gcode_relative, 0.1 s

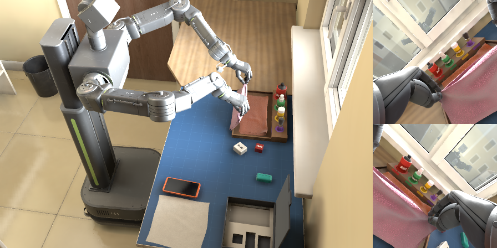R 650 -61 110, 18 -1 -98, 98 -5 18, 0, tips 13 34 103, 19 44 106, 4 45 105, -10 39 102, -23 41 92. L 661 135 111, 19 -1 -98, -98 5 -19, 0, tips 14 -33 103, 18 -45 106, 4 -43 105, -10 -39 102, -24 -40 92. Base. Camera 611 -1220 1247, -12 68 -72, 99 13 -5

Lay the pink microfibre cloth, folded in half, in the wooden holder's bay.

T1 G91 G1 X11.8 Y-0.3 Z-8.3 A0.0 B-0.8 C0.0 S0.0
T2 G91 G1 X11.7 Y-0.3 Z-8.8 A-0.1 B-1.0 C0.0 S0.0
T2 M100 (middle) 0.5 1.4 -0.8
